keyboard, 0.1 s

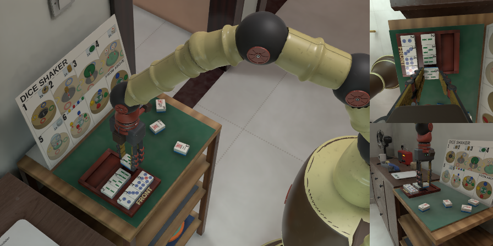R -109 1318 874, -1 100 0, -82 -1 58, 41. Camera 1396, 3 79 61, 100 -4 0

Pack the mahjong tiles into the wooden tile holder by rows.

> f1 x6
